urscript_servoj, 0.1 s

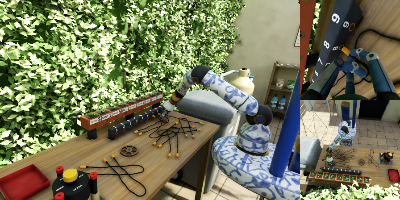R joints -14 57 -44 92 -85 -35 -81, 696 -139 41, 58 -2 -82, -82 3 -58, 16, tips 0 29 102, 10 4 145, -7 5 144. Torso joints 485. Base. Camera -16 976 602, 56 -76 -32, -79 -61 4
servoj([-0.2527, 0.9923, -0.7755, 1.6090, -1.4916, -0.6130, -1.4197])
rq_move(225)
set_thumb([0.000, 0.029, 0.102])
set_index([0.010, 0.004, 0.145])
set_middle([-0.007, 0.005, 0.144])
set_torso([0.485])
set_base([0.000, 0.000, 0.0000])

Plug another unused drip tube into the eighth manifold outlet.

servoj([-0.2519, 0.9966, -0.7742, 1.6016, -1.4911, -0.6124, -1.4164])
rq_move(253)
set_index([-0.004, 0.000, 0.138])
set_middle([0.005, 0.000, 0.136])
set_base([0.000, 0.000, 0.0001])
